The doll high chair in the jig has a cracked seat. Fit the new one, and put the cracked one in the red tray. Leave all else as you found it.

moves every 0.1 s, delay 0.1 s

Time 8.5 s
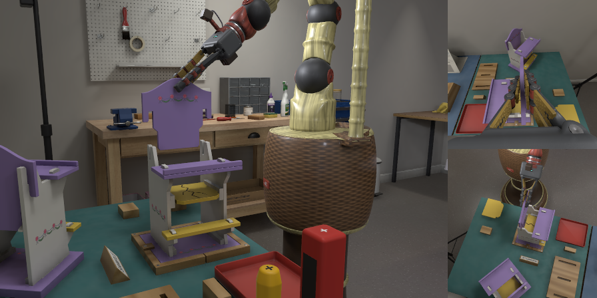C511 R472507488433564463452500587008e570404586

R507483476499485501500
R508497472499482501500
R508504471499481501500
R509504472498482501500
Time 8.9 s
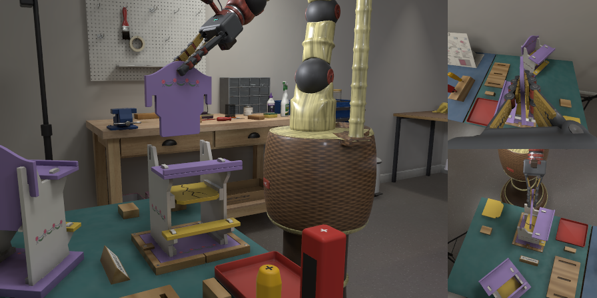C511 R475500478442563449434500575008e569401585

R508504472498482501500
R507503471499481501500
R506503469499481501500
R504503468499481501500
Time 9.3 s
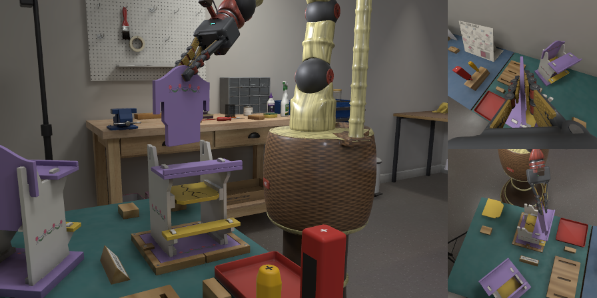C511 R478503465457562434416500554008e564403580

R503503467499481501500
R502501466500482501500
R500500466500482500500
R499499465500481500500
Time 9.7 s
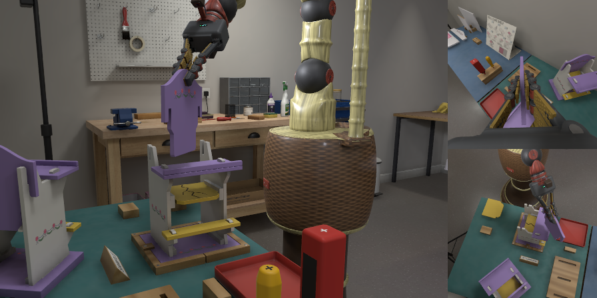C511 R479505449477561425404500529008e554406570

R498499465500481500500
R498500464500482500500
R498500464500482500500
R499500465500482501500
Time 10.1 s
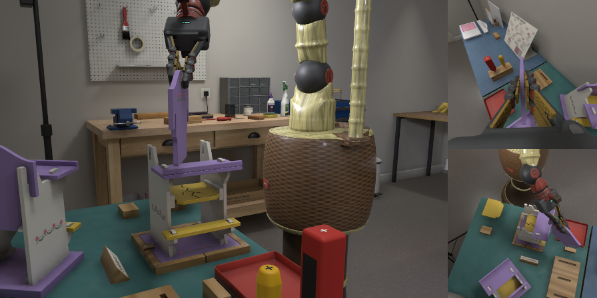C511 R478506433499562422400500502008e542412557

R498503465500482501500
R498508465500482500500
R498519466500483500500
R498529468500484500500
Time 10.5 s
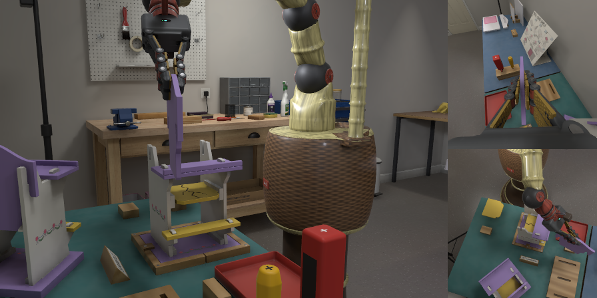C511 R477508417520564426403500474008e529424542

R499538475499487500500
R500544483499491500500
R501548492499496500500
R501548498499498500500
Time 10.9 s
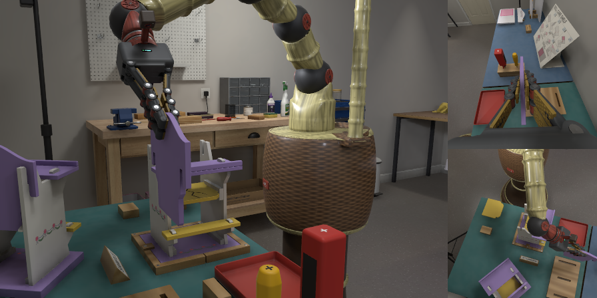C511 R476525405535564432411501455008e518444528

R501548501
R500548502
R500541501
R501532502
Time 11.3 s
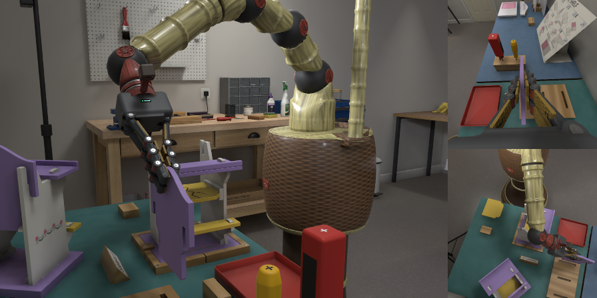C511 R476547404537564432412500453008e514456523

R501520502
R501513502
R501506502
R502502502
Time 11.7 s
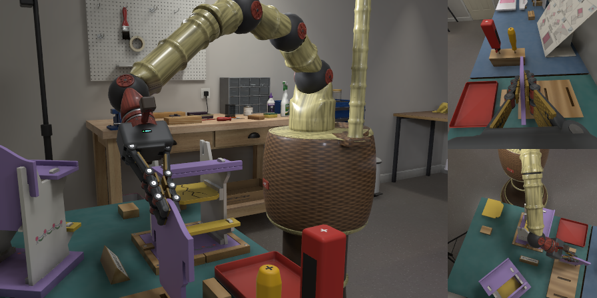C511 R476559403536564432412500453008e512462521

hold
R501498501
hold
hold
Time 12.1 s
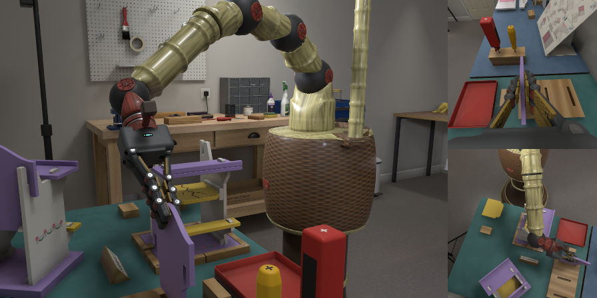C511 R476560403536564432412500453008e512463521

hold
R501498502
R501500502
R501502502
R500503502
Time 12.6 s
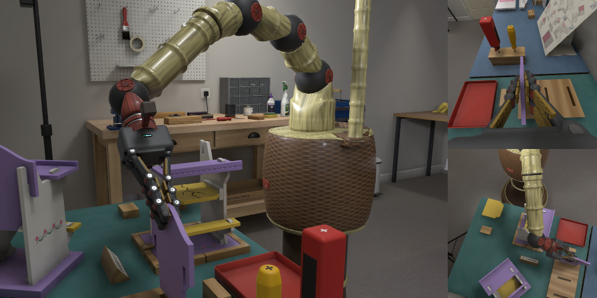C511 R476561403536564432412500453008e512463521

R500503501
R501503501
R501502502
R501502502
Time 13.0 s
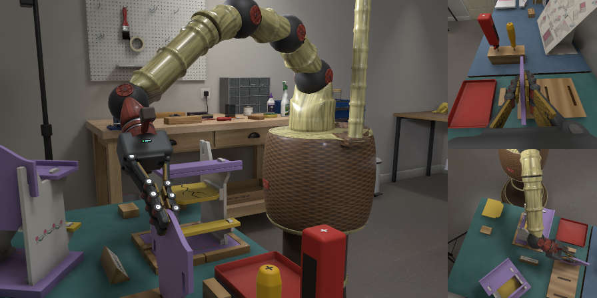C511 R476563403536564432412500453008e511465520

R501502502
R501503501
R501503501
R501503502
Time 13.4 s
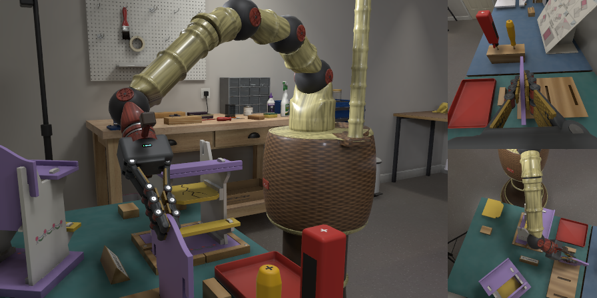C511 R476565403536564432412500453008e511467520

R501502502
R501502502
R501502502
R501503501
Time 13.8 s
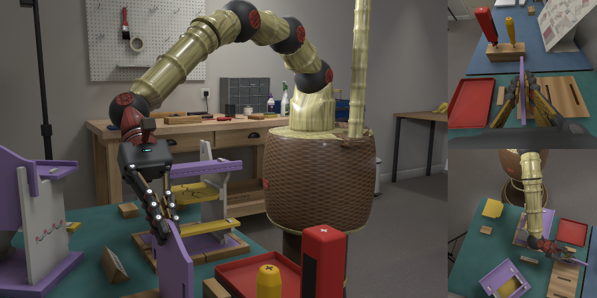C511 R476567403536564432412500453008e511468520

R501503501
R501502501
R501502502
R501498502
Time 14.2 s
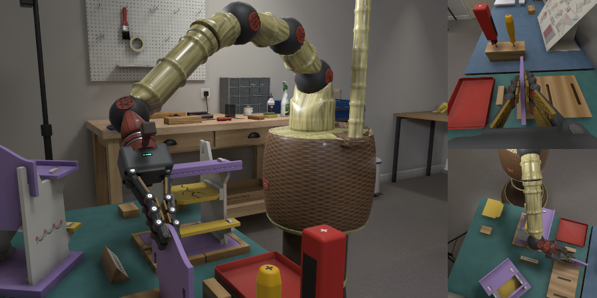C511 R476569403536564432412500453008e510469519

hold
hold
hold
hold
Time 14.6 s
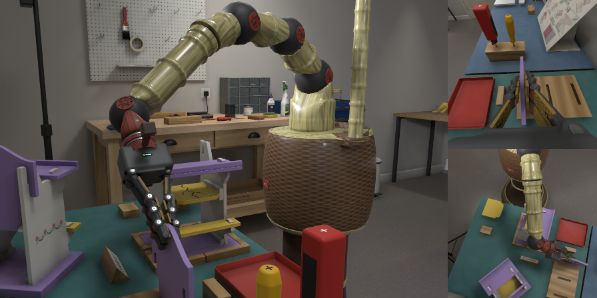C511 R476569403536564432412500453008e510469519

hold
R501498502500500500521
hold
hold
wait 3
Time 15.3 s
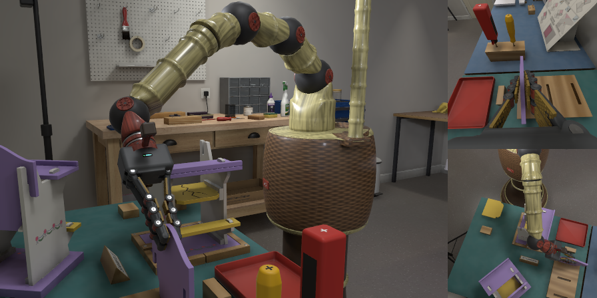C511 R476569404536564432412500453014e510469520

hold
hold
hold
hold
